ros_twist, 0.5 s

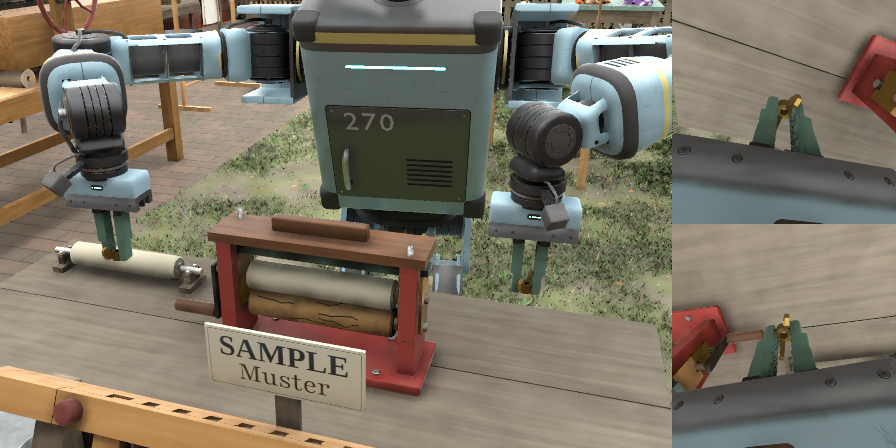R 507 -362 157, 0 1 -100, -4 -100 -1, 15. L 476 222 141, 0 -1 -100, -4 -100 1, 15. Base. Camera 1323 137 581, -90 -19 -39, -20 98 -1

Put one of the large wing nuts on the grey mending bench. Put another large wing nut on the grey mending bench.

right_twist: {linear: {x: 0.034, y: -0.094, z: -0.214}, angular: {x: 0.00, y: -0.01, z: -0.14}}
right_gripper: {position: 0.001}
left_twist: {linear: {x: -0.058, y: 0.167, z: -0.181}, angular: {x: 0.01, y: 0.00, z: -0.13}}
left_gripper: {position: 0.000}
cmd_vel: {linear: {x: 0.000, y: 0.000}, angular: {z: 0.000}}
